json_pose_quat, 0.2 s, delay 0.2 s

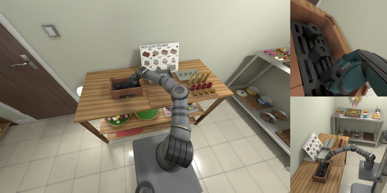R 669 117 98, 8 2 -100, 85 52 8, 34, tips 13 15 104, 20 61 105, 6 61 106. Base. Camera 14 144 711, 61 -13 -79, -20 -98 0
{"arm": {"position": [0.669, 0.117, 0.098], "rotation": [0.029, 0.489, 0.871, 0.028], "gripper": 0.034, "thumb": [0.013, 0.015, 0.104], "index": [0.020, 0.061, 0.105], "middle": [0.006, 0.061, 0.106]}, "base": [0.000, 0.000, 0.000]}

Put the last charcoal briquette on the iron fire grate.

{"arm": {"position": [0.668, 0.117, 0.080], "gripper": 0.019, "thumb": [0.013, 0.027, 0.102], "index": [0.019, 0.055, 0.104], "middle": [0.005, 0.055, 0.103]}}
